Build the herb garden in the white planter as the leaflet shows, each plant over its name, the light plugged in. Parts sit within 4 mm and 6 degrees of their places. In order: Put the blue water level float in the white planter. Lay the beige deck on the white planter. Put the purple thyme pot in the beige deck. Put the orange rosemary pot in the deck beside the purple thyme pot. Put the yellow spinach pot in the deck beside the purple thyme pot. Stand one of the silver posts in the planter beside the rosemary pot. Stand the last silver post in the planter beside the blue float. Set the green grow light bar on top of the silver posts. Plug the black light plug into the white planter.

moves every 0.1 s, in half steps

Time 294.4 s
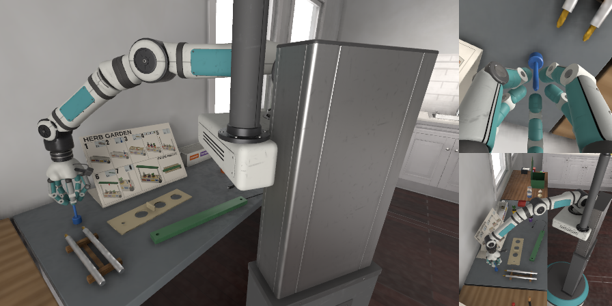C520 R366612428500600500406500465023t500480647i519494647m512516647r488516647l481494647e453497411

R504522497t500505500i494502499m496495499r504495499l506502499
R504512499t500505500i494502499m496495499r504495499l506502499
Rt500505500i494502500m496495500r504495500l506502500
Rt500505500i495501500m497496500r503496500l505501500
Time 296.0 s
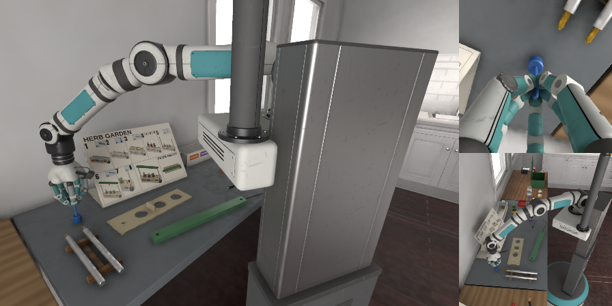C520 R367613428500600500406500465002t500491646i509497647m505507647r495507647l491497647e453498411

R527464492
R545458487
R562452483
R574450481
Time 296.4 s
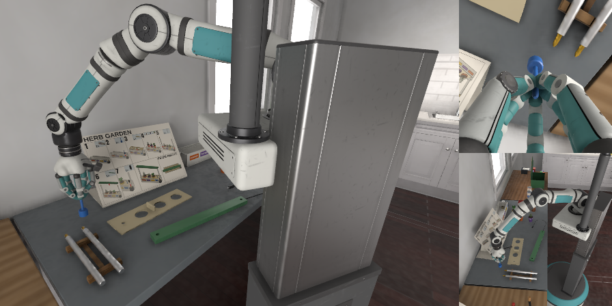C520 R377604425499600500406500465002t500491646i509497647m505507647r495507647l491497647e456480411

R572454481
R564460482
R549470487
R533480491
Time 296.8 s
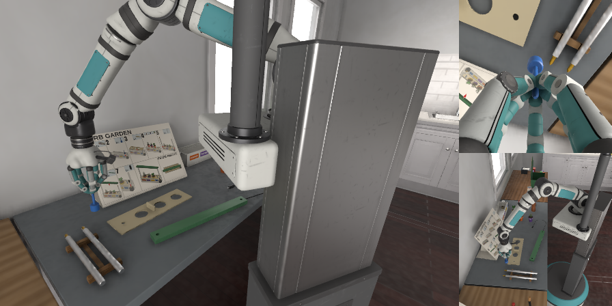C520 R389596422499600500406500465002t500491646i509497647m505507647r495507647l491497647e461463409

R518488495
R508494497
hold
hold
hold
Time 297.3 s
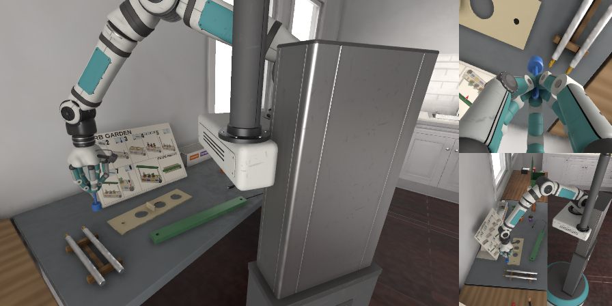C520 R390595422500600500406500465002t500491646i509497647m505507647r495507647l491497647e462461409

B504496500
B510489500
B517482500
B524475500
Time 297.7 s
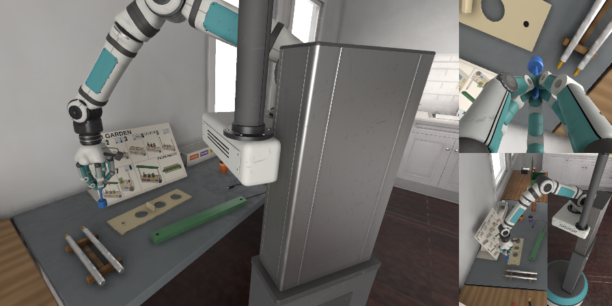C520 R394595428500600500406500465002t500491646i509497647m505507647r495507647l491497647e465460414

B530468500
B535462500
B539458500
B543455500
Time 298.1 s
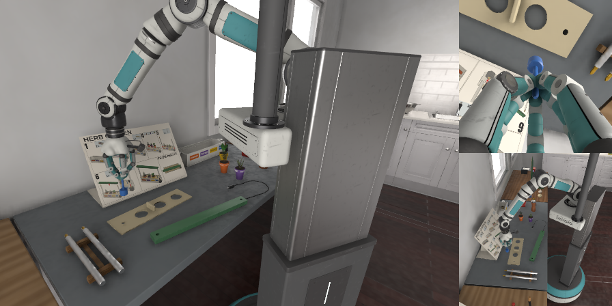C520 R403595447500600500406500465002t500491646i509497647m505507647r495507647l491497647e475460434

Rt500511493i481506486m487485486r512485487l518505487 B545453500
B545452500
B545452500
B544453500
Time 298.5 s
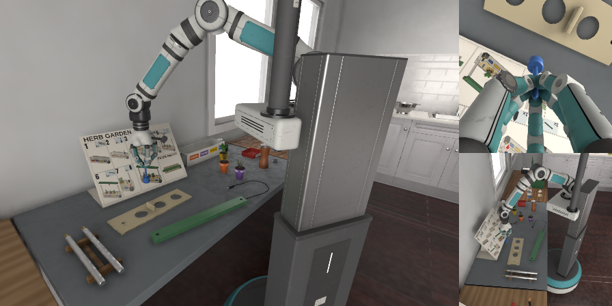C520 R417595476500600500406500465002t500490646i508497647m505507647r495507647l491497647e487461460

B542455500
B539459500
B535464500
B529469500
